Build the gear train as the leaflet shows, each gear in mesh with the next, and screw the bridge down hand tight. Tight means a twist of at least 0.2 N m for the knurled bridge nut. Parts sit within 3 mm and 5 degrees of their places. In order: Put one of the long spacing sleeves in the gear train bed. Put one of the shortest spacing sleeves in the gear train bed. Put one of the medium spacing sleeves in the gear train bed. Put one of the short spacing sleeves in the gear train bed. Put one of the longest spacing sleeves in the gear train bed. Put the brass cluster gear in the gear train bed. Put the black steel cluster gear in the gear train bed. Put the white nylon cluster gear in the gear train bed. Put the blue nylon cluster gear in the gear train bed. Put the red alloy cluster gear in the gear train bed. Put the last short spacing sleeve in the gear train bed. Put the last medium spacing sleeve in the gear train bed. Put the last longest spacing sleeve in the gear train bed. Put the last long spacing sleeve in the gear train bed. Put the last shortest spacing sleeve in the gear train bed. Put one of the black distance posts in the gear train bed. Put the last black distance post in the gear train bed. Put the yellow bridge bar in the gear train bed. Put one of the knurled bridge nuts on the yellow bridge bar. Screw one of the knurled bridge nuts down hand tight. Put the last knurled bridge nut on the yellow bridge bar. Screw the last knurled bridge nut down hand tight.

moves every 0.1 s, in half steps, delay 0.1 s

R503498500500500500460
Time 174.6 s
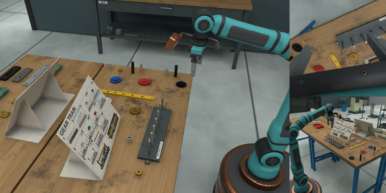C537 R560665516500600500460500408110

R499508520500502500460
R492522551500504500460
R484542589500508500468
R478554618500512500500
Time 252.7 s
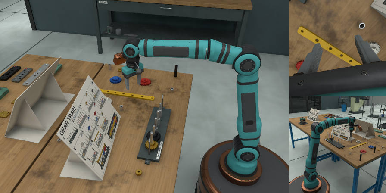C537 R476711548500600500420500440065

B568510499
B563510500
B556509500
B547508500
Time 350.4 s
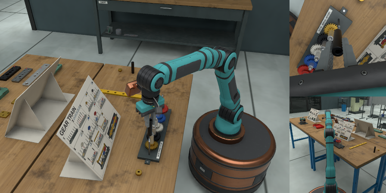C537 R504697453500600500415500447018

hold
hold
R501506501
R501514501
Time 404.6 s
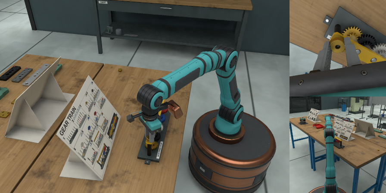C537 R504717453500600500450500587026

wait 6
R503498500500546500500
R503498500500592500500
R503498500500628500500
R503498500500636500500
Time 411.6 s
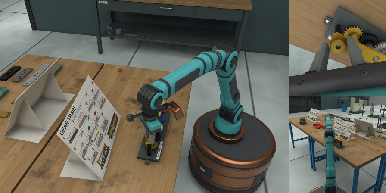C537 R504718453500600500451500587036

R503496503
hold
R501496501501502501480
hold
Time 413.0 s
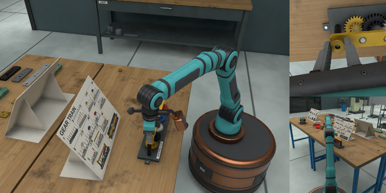C537 R504718453500600500528500596026

R503498500500636500500
R503498500500636500500
R503498500500636500500
R503498500500634500500
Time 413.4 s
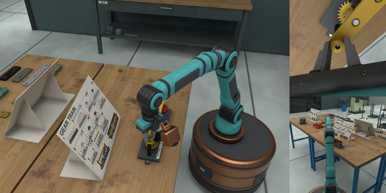C537 R504718453500600500589499546026

R504498502500634500500
R504498502499634501500
R504498502499636501500
R504498502500636500500
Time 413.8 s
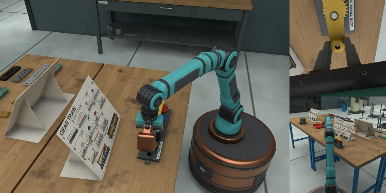C537 R504718453501600500595499469026

R504498502500636500500
R504498502500634500500
R504498502500634500500
R504498502500634500500
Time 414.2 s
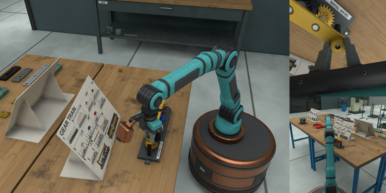C537 R504718453500600500543499410026

R504498502500636500500
R504498502500636500500
R503498500500636500500
R503498500500632500500
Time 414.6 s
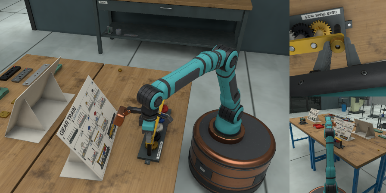C537 R504718453500600499465499406026

R503498500500624500500
R503498500500616500500
R503498500500610500500
R503498500500610500500
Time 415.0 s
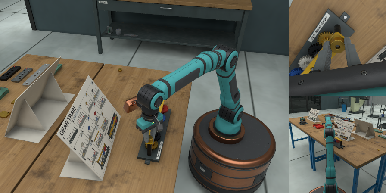C537 R504718453499600500413499451027

R503498503500608500500
R503498503500602500500
R503496503500570500500
R504496502500538500500
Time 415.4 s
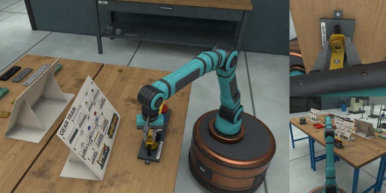C537 R504718453499600500400499508027

hold
hold
hold
R504496502499528499500
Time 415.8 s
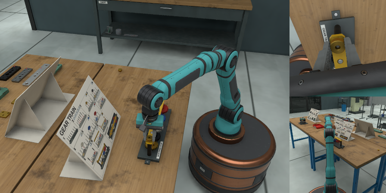C537 R504718453499600500401499513026

R504496502499550499500
R504496502500550500500
hold
hold
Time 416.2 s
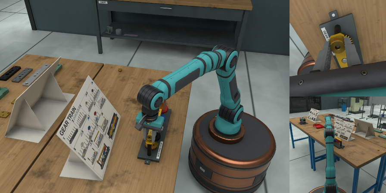C537 R504718453499600500406499535026

hold
hold
R501496501500500500500
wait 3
R504496502500500500515
R504496502500500500512
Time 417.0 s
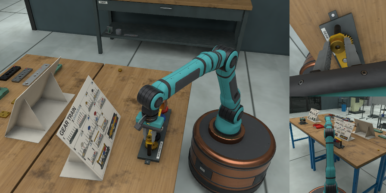C537 R504718453499600500407499536026

hold
hold
hold
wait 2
R503466503
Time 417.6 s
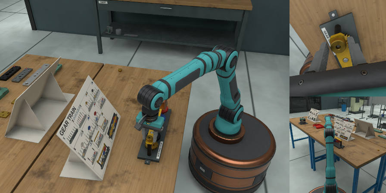C537 R504718453500600500407499536038

R500438511500496500500
R490418548500486500500
R479424590499476499513
R469446632499466499500
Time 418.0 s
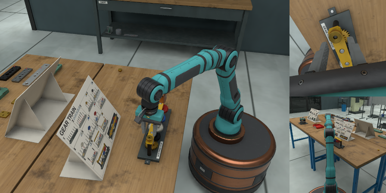C537 R503707459500600500404500529039

R464468653500460500500
R462490660501456501500
R462502663501454501500
R462510663500450500500
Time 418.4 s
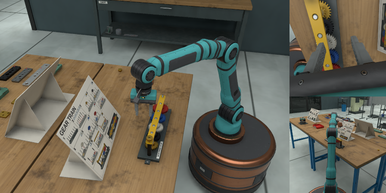C537 R496704485500600500400500505051

R462514663500448500500
R462520663501446501500
R461522661501444501500
R462524663501442501500
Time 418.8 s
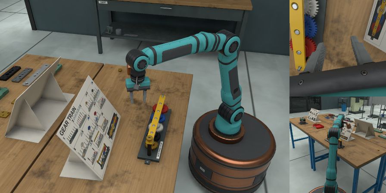C537 R489707513500600499404500473051

R461526661501440501500
R461530661501440501500
R461530661501438501500
R461532661501438501500
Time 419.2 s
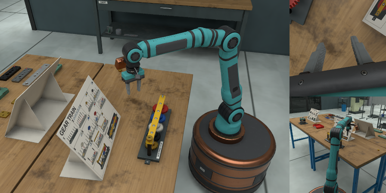C537 R482712540501600499419500441051

R461534661501438501500
R464534661501438501500
R462534663501440501500
R461534661500440503500
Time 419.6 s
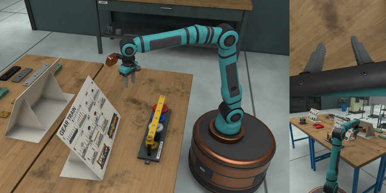C537 R476718567501600499446500416051

R461534661501442501500
R462536660501442501500
R462536660501444501500
R462536660501446501500
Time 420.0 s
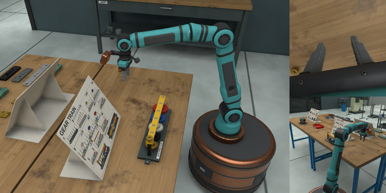C537 R469725594500600499478499402051

R461534661501448501500
R461534661501450501500
R461534658500454500500
R464528653500460500500
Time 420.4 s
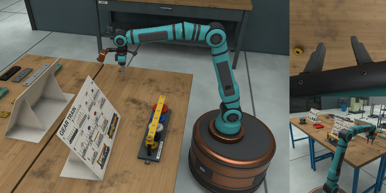C537 R462731621500600499509499400051

R466526643501464501500
R473520621501472501500
R479514593503480500500
R488508555
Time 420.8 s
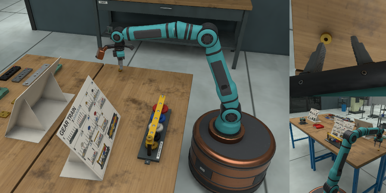C537 R456735643500600499527499404051

R495502524503494500500
hold
hold
hold
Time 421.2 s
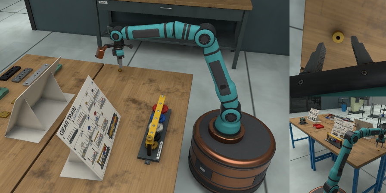C537 R456736646500600500529500404051

hold
hold
R500498497
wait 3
R501514499
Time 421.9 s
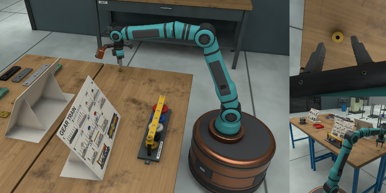C537 R455736646500600500529500404051

R501528499499502501500
R501540499
R501538499
R501534499500500500500
